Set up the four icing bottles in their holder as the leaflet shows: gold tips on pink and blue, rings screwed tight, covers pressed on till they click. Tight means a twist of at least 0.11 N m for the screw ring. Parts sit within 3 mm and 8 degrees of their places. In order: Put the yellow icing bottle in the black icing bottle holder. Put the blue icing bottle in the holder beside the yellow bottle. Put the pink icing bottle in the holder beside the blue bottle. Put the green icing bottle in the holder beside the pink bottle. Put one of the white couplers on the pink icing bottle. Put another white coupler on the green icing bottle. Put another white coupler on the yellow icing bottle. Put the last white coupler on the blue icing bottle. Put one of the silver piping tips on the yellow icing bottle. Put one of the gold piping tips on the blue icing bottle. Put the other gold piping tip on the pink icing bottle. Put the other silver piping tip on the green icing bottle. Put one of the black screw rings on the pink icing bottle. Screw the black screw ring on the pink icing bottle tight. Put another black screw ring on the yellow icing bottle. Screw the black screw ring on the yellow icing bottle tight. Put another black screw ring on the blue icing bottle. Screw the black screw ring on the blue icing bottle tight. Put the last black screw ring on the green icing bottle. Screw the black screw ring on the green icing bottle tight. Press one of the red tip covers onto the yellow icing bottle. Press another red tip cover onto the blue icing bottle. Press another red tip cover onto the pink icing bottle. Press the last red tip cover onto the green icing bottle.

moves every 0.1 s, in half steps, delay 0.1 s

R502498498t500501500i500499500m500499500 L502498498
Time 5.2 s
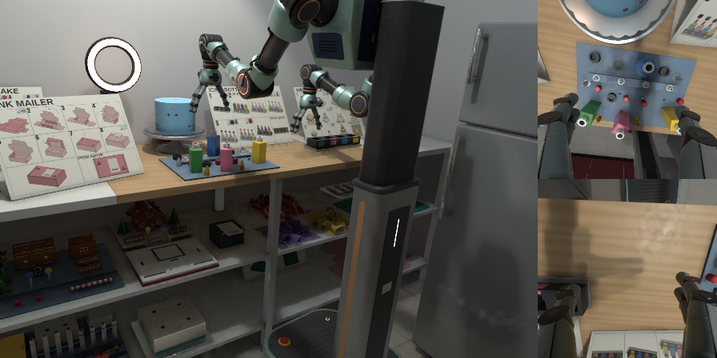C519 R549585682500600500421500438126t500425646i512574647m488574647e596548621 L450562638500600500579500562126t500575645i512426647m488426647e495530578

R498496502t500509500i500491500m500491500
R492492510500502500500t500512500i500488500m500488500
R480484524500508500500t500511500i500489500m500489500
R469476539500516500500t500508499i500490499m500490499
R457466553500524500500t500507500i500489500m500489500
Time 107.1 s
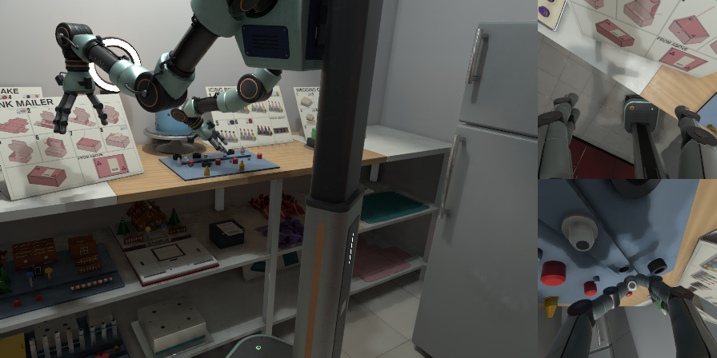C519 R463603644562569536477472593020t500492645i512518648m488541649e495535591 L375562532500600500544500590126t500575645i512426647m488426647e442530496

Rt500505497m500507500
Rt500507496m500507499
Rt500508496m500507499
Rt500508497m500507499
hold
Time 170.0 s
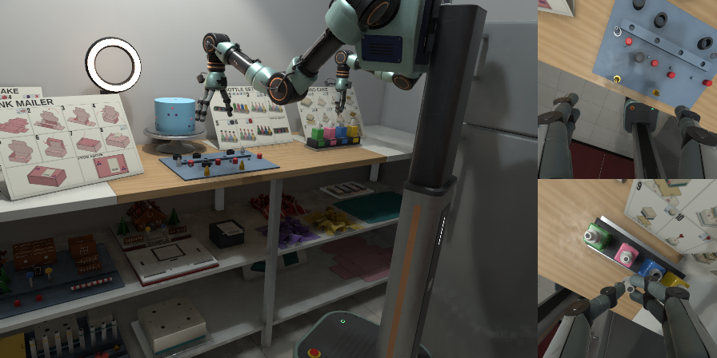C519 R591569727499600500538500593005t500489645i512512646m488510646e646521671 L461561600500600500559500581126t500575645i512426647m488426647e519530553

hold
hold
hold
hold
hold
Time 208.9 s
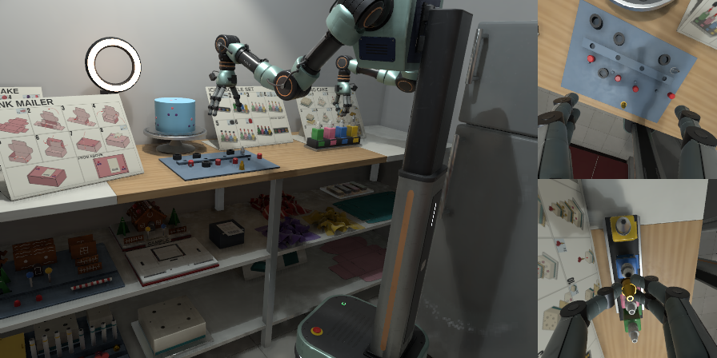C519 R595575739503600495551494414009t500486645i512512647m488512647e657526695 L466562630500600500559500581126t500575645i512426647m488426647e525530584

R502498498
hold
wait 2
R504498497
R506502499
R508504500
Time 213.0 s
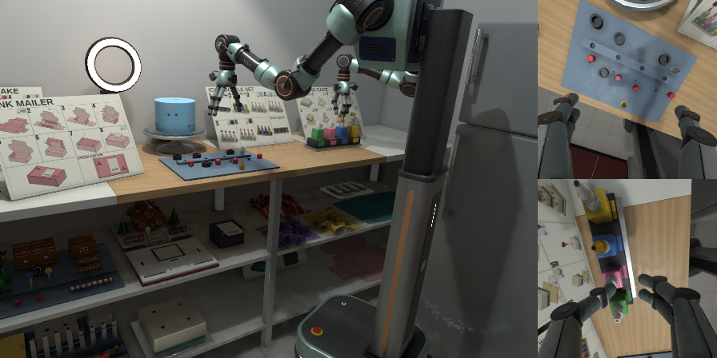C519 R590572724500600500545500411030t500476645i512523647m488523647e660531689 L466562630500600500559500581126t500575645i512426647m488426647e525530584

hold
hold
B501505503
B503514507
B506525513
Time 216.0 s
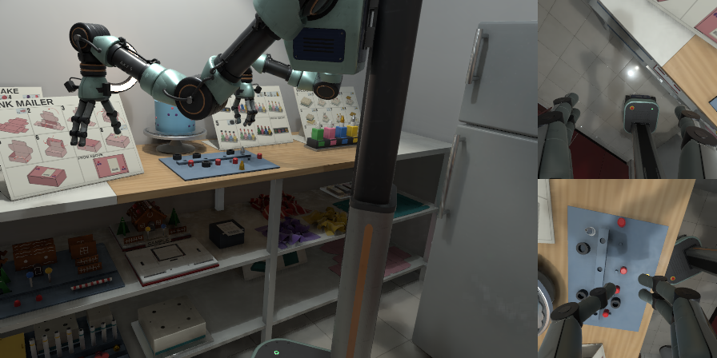C519 R482572634500600500573500431030t500476645i512523647m488523647e560530626 L398562504500600500529500596126t500575645i512426647m488426647e469530481

hold
R502508489500502500500
R502520479500508500500
R505538462500526500500
R507554450498546500500
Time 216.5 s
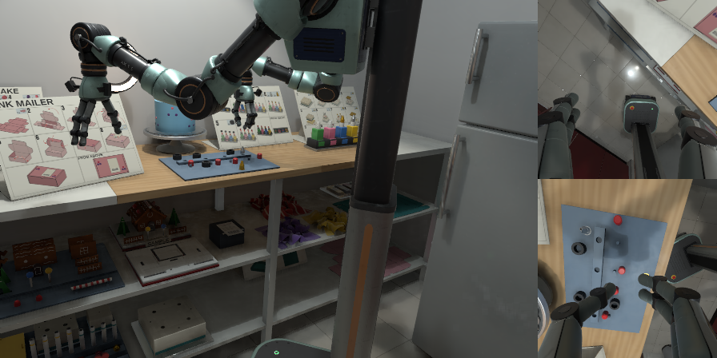C519 R483576632500600500569500428030t500476645i512523647m488523647e560533623 L398562505500600500529500596126t500575645i512426647m488426647e469530481

R507568440498562500500
R506574438498570498500
R507568444498566498500
R505558454498556498500
R503542473500540500500
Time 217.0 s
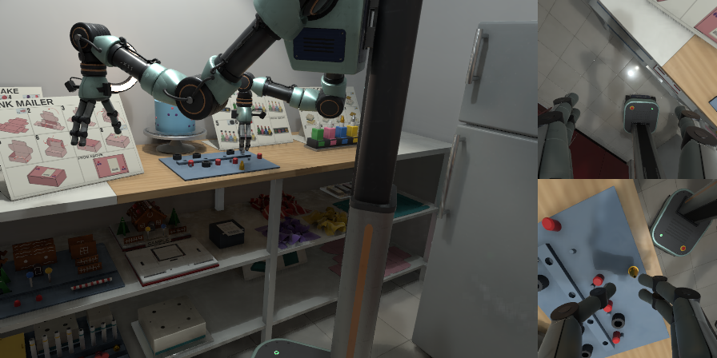C519 R484594617501600497519497402030t500476645i512523647m488523647e561544605 L398562505500600500529500596126t500575645i512426647m488426647e469530481

R502528489500524500500
R504516497500514500500
R502506498
R502500498
hold
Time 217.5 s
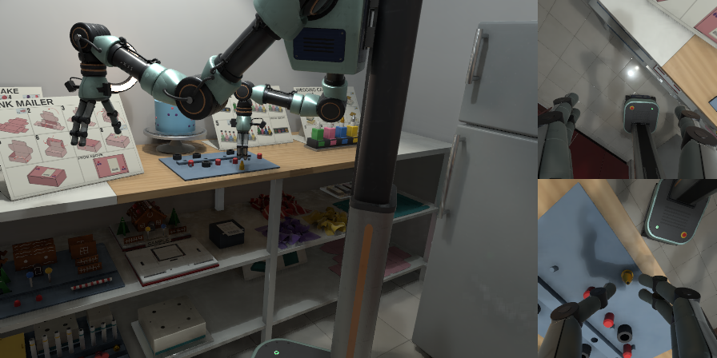C519 R484600615501600497502497400030t500476645i512523647m488523647e562547599 L398562505500600500529500596126t500575645i512426647m488426647e469530481

hold
hold
R502498500
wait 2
R502508500 L502498498
R502518500498502500500
R500530500
R500536502500500502500
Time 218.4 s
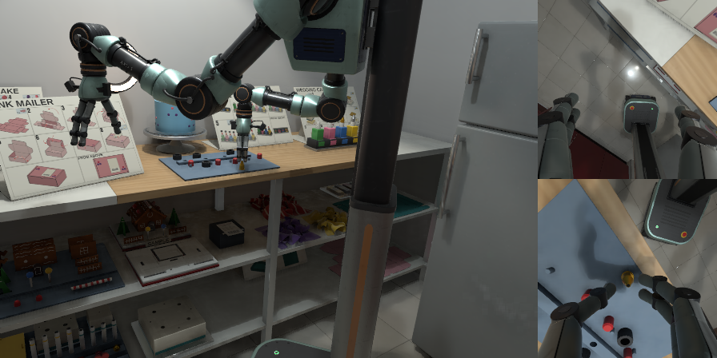C519 R484604615501600496501496400030t500476645i512523647m488523647e561547598 L398562505500600500529500596126t500575645i512426647m488426647e469530481

R502532500
R504524497
R502514498
R502506500
hold
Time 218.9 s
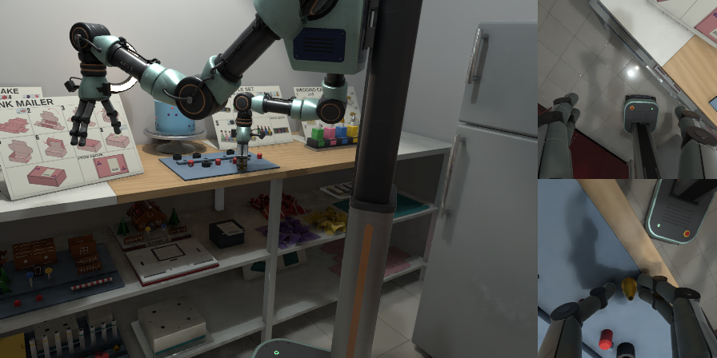C519 R484610615500600496502496400030t500476645i512523647m488523647e561548596 L398562505500600500529500596126t500575645i512426647m488426647e469530481

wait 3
Rt500504500i500495500m500495500
Ri500494500
R500498498500498500500t500504500m500495500
Rt500504500i500494500m500494500
R502498498500500500500t500504500i500494500m500495500
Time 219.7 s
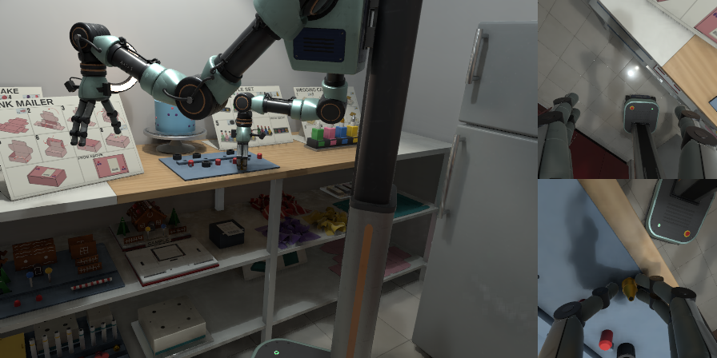C519 R484610615500600496502496400022t500479645i512518647m488518647e561548596 L398562505500600500529500596126t500575645i512426647m488426647e469530481

Rt500504501i500494500m500495500
Rt500504501i500494500m500494500
R502496500t500505500i500494500m500494500
R502486500t500502499i500498499m500498499
R503474504t500506497i500496498m500497498
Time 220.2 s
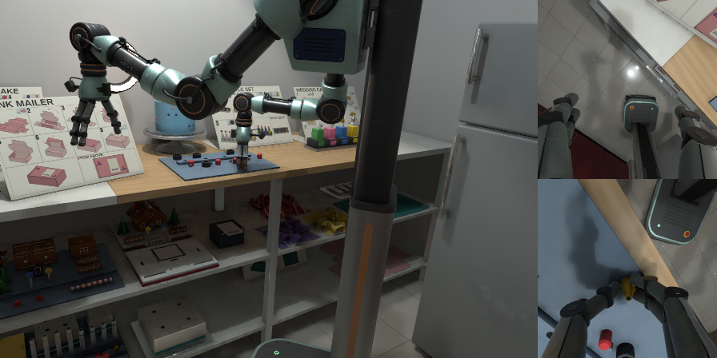C519 R484610615500600496502496400011t500484647i512512648m488512648e561548596 L398562505500600500529500596126t500575645i512426647m488426647e469530481

R508462519500502500500t500509496i500494497m500495497
R514454538t500510496i500493497m500493497
R522452569500504500500
R528456592500506500500i500493497
R532456604500512500500m500493497
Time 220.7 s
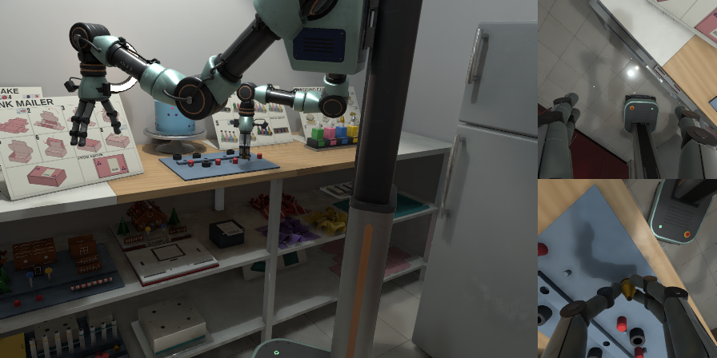C519 R487600624500600497500497400009t500485645i512511647m488512647e565542608 L398562504500600500529500596126t500575645i512426647m488426647e469530481

R534452610500518500500i500493497
R533452606500520500500
R531450608502520500500
R533452608502520500500
R533452608502520500500
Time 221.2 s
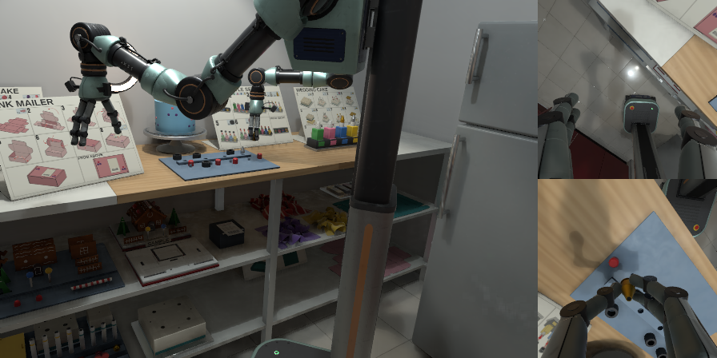C519 R495588653500600497485497401009t500485645i512510647m488512646e571519634 L398562505500600500529500596126t500575645i512426647m488426647e469530481

R534452610502520500500
R533454606502520500500
R533454606504520499500
R531456598504518499500
R529462584502516500500
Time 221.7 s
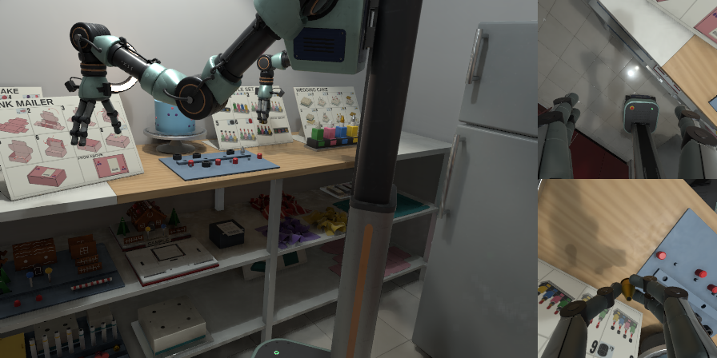C519 R503577683500600499467499406009t500485645i512510647m488512646e571501644 L398562505500600500529500596126t500575645i512426647m488426647e469530481

R523470565502514500500
R516478542502508500500
R511484524502504500500
R506490511502502500500
R505494503502502500500
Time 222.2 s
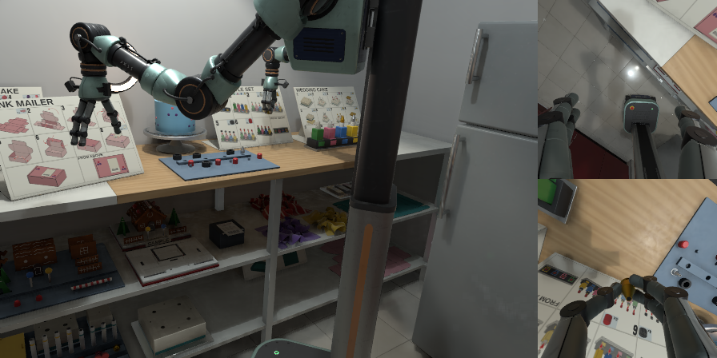C519 R508570699500600499457499410009t500485645i512510647m488512646e566500645 L398562505500600500529500596126t500575645i512426647m488426647e469530481

R504496499
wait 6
R501496496
hold
hold
hold
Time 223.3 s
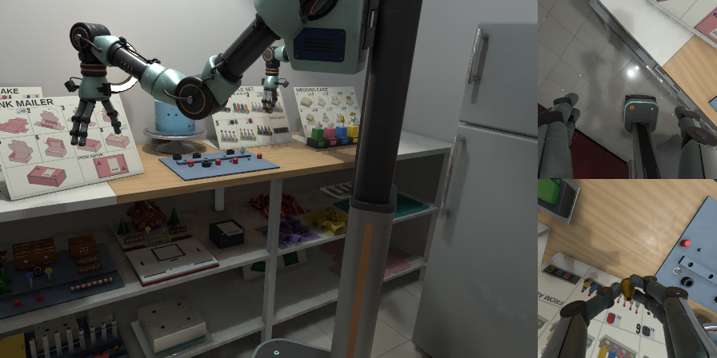C519 R508569700500600500457500410009t500485645i512510647m488512646e565501645 L398562505500600500529500596126t500575645i512426647m488426647e469530481

B501499496
B503494484
B506488467
B508482452
B510477439
R505504505 B511475434
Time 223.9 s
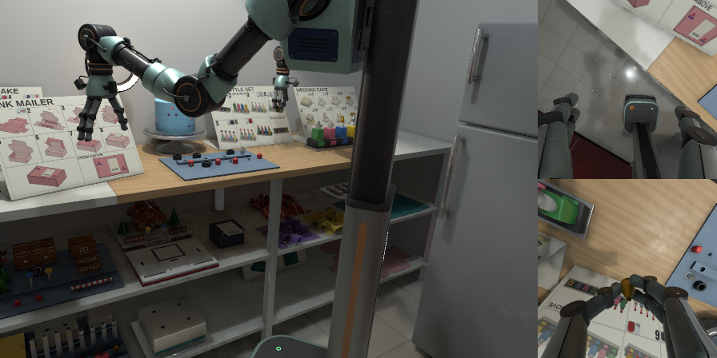C519 R524568707500600500449500414009t500485645i512510647m488512646e576501649 L397562522500600500537499593126t500575645i512426647m488426647e466530493

B511475433
B510478439
B508482448
B506487461
B503492478
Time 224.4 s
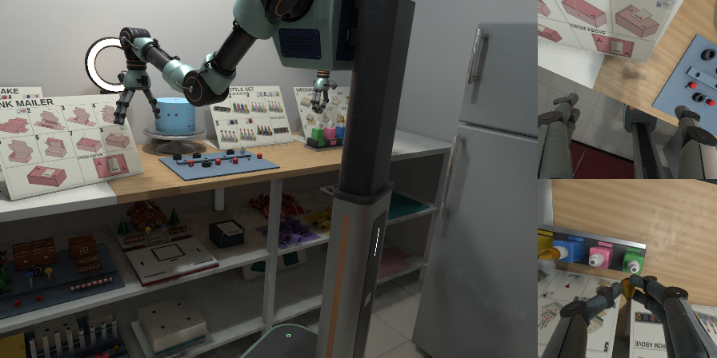C519 R570570724500600499430499428009t500485645i512510647m488512646e607500653 L404562573500600499557500582126t500575645i512426647m488426647e464530527

hold
hold
hold
hold
hold
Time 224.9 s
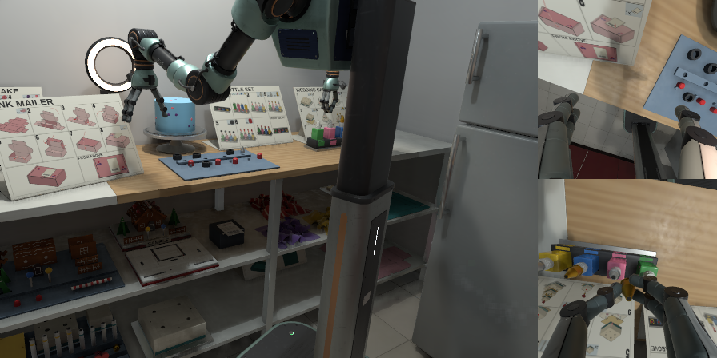C519 R578569724500600500428500431009t500485645i512510647m488512646e613500653 L406562580500600500560500580126t500575645i512426647m488426647e464530532

hold
R505502505 L502498498
R508504511500498500500
R512508518498498502500
R515512524498496502500
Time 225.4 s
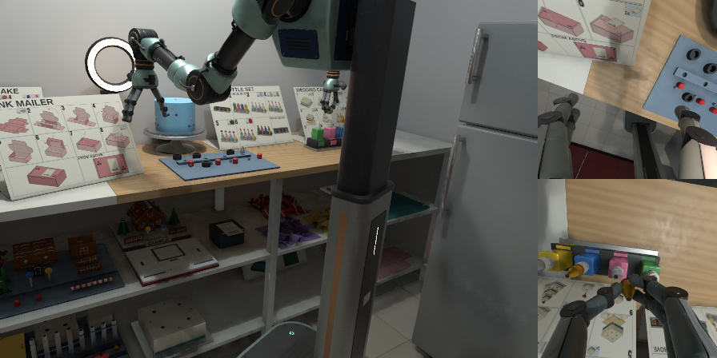C519 R579571727499600499428499430009t500485645i512510647m488512646e608504653 L406562580500600500560500580126t500575645i512426647m488426647e464530532

R512514520498496500500
R508512511498498500500
R504508501
R504502497500498500500
hold
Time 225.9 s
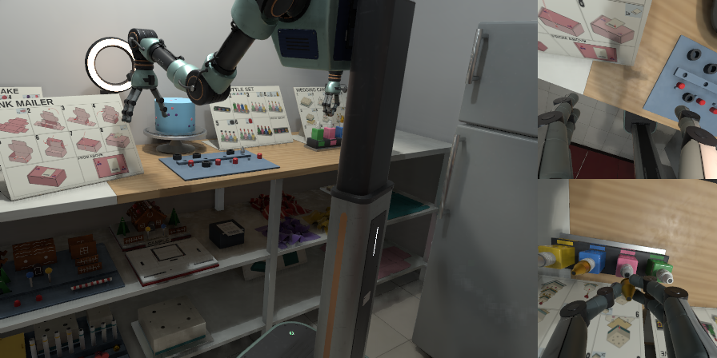C519 R581574731498600497430497429009t500485645i512510647m488512646e601506655 L406562580500600500560500580126t500575645i512426647m488426647e464530532

R501498496
hold
hold
hold
hold
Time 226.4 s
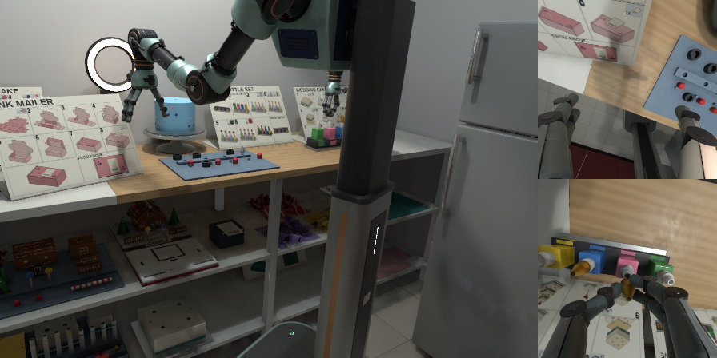C519 R581575731498600497430497428009t500485645i512510647m488512646e601507655 L406562580500600500560500580126t500575645i512426647m488426647e464530532

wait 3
R501498494
R502500491
R506502491
R506504491
R504504491
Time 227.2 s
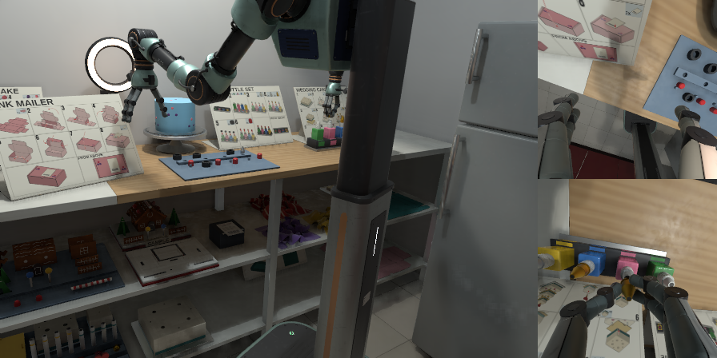C519 R582576730498600497430497428009t500485645i512510647m488512646e603507655 L406562580500600500560500580126t500575645i512426647m488426647e464530532

R504506491
R504506491
R501506494
R501506496
R499508496
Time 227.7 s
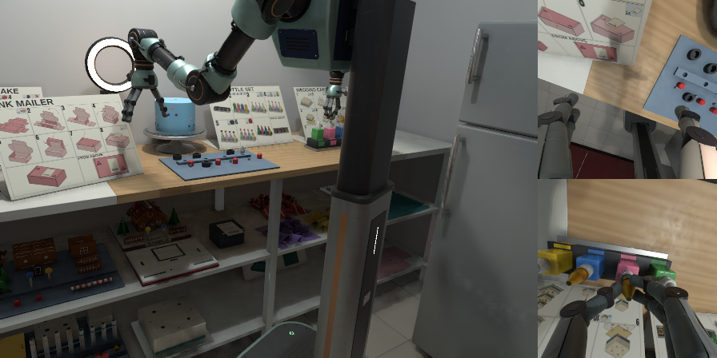C519 R582578729498600497430497428009t500485645i512510647m488512646e603507654 L406562580500600500560500580126t500575645i512426647m488426647e464530532

R501508496
R501506496
R501506496
R501506496
R501506496
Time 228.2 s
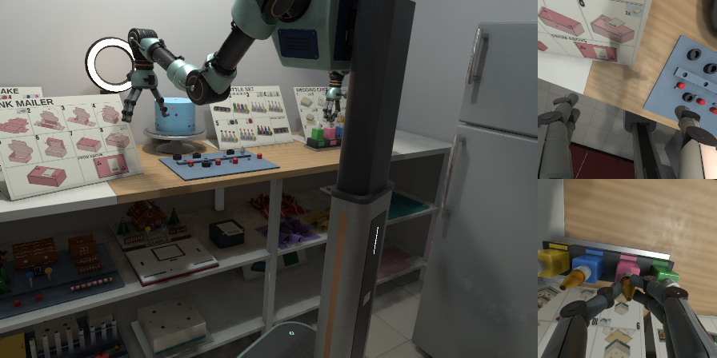C519 R582581729498600497430497428009t500485645i512510647m488512646e602508654 L406562580500600500560500580126t500575645i512426647m488426647e464530532

R499504496
R499502496
hold
hold
hold
hold
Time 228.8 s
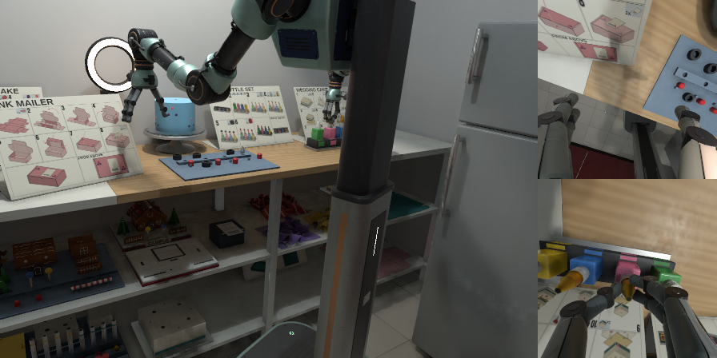C519 R582582729498600497430497428009t500485645i512510646m488512646e601509654 L406562580500600500560500580126t500575645i512426647m488426647e464530532

hold
R503496495
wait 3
Rt500505498i500497499m500497499
Rt500501500i500499500m500499500
Rt500498500i500501500m500501500
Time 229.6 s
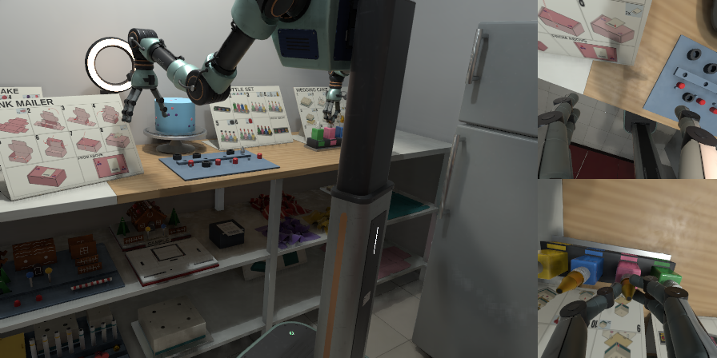C519 R583582729498600497430497428010t500485645i512511647m488512646e601509654 L406562580500600500560500580126t500575645i512426647m488426647e464530532

R501494496t500497500i500503500m500503500
R501484496t500496500i500504500m500504500
R499472496t500492500i500511500m500509500
R495454493t500494500m500508500
R486442489
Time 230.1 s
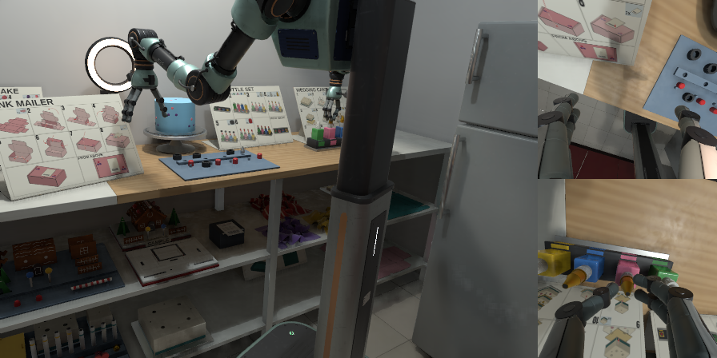C519 R582577729498600497430497428026t500477646i512520647m488520647e604507654 L406562580500600500560500580126t500575645i512426647m488426647e464530532

R465442478500504500500
R444456466500510500500
R424478454500524500500
R412496446500544500500
R412512444500560498500
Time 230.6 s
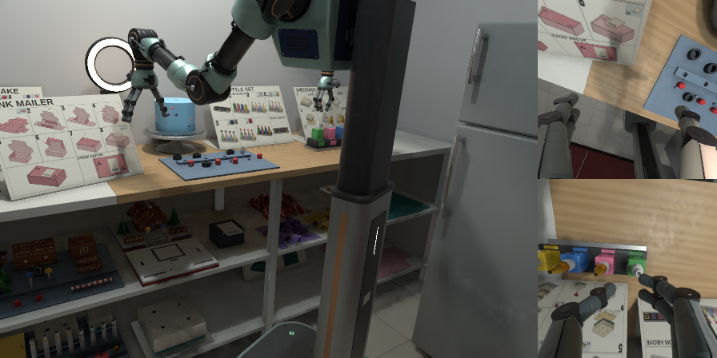C519 R566569720499600498418498442030t500476646i512523647m488523647e608506653 L406562580500600500560500580126t500575645i512426647m488426647e464530532

R416520445500572498500
R418524445500576500500
R420524444502578500500
R421522448502578498500
R418522447500578498500
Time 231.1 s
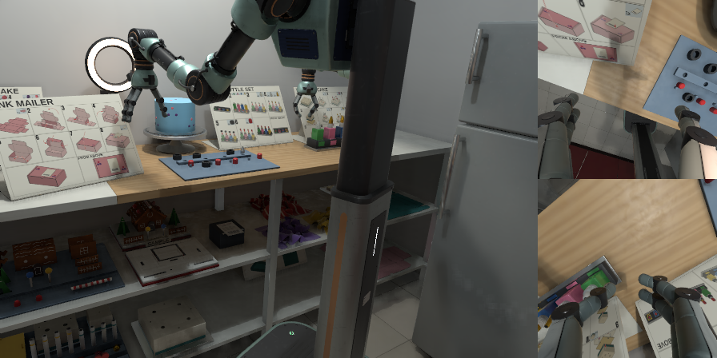C519 R546575708499600499400499500030t500476646i512523647m488523647e601517649 L406562580500600500560500580126t500575645i512426647m488426647e464530532

R418522447502576500500
R418522445502578500500
R421520448502576500500
R421520448502576500500
R418522447502578500500
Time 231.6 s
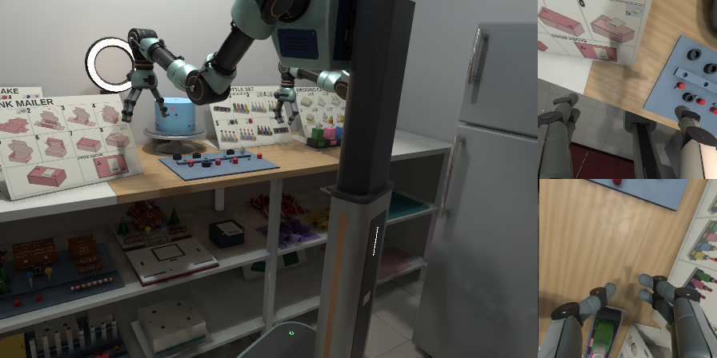C519 R523581694500600501425500566030t500476646i512523647m488523647e583532640 L406562580500600500560500580126t500575645i512426647m488426647e464530532

R421524448502576500500
R421524448502576502500
R421524448502576502500
R420524446502578502500
R418524447502578502500
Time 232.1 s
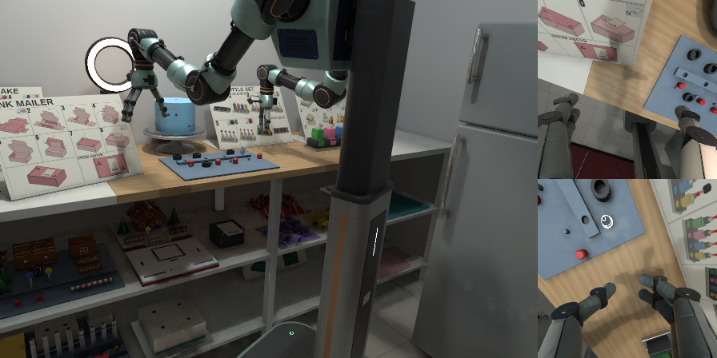C519 R500589679501600501494499600030t500476646i512523647m488523647e559540626 L406562580500600500560500580126t500575645i512426647m488426647e464530532

R421524448504576501500
R425526451504572501500
R441528460502560502500
R460526473502544502500
R479524484500532502500
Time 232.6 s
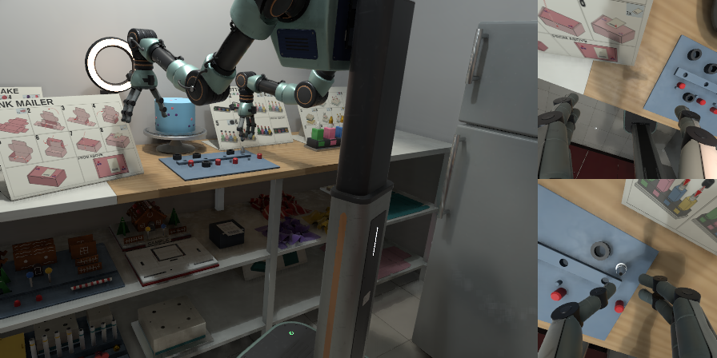C519 R483596669502600503548497588030t500476646i512523647m488523647e545540618 L405562580500600500560500580126t500575645i512426647m488426647e464530532

R492518491500520502500
R499510496500510500500
R502504498500506500500
hold
hold
